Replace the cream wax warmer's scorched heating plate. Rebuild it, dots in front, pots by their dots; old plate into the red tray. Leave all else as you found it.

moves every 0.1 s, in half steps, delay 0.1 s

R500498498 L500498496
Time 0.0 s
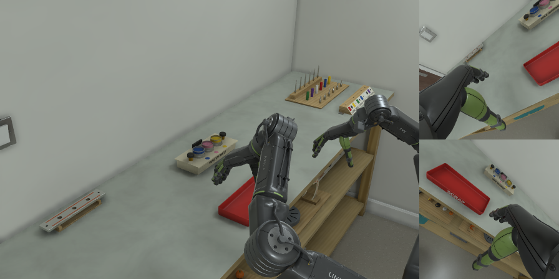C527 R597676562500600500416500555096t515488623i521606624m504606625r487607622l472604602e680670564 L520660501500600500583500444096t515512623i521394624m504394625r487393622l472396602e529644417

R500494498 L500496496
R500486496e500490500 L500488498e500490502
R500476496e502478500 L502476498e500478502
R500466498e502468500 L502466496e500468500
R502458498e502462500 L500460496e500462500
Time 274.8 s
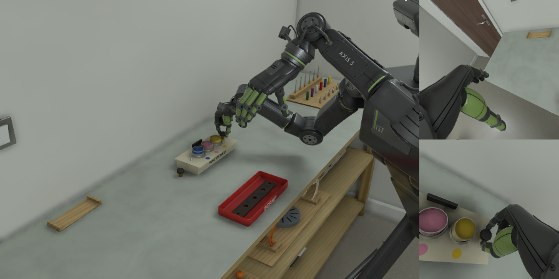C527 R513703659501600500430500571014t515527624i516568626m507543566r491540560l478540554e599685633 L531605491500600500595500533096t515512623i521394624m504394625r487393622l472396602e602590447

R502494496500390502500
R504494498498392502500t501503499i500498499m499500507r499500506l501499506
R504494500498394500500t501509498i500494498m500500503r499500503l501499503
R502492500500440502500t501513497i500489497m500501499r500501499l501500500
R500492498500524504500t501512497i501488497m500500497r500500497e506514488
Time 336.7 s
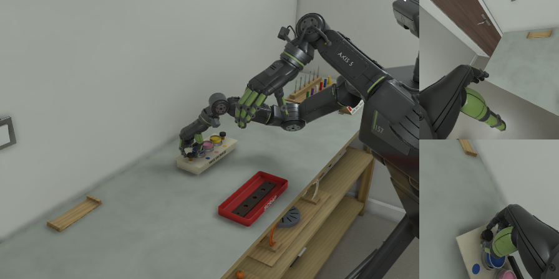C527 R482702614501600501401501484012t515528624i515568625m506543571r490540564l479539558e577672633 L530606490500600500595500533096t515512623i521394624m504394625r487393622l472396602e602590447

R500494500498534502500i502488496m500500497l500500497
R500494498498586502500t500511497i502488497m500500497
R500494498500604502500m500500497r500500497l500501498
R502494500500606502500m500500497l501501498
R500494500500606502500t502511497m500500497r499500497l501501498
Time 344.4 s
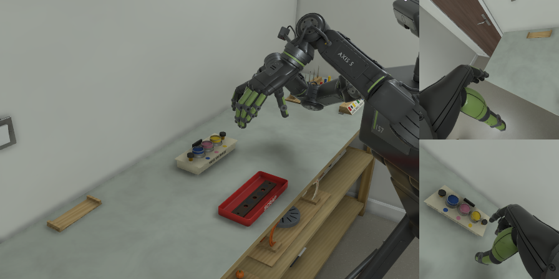C527 R532666634500600500418500557051t515502624i515592626m506543574r490540566l479539559e601662658 L530606490500600500595500533096t515512623i521394624m504394625r487393622l472396602e602590447

hold
hold
hold
hold
hold
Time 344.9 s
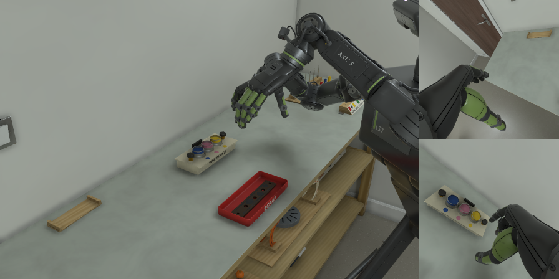C527 R532666634500600500418500557051t515502624i515592626m506543574r490540566l479539559e601662658 L530606490500600500595500533096t515512623i521394624m504394625r487393622l472396602e602590447

done
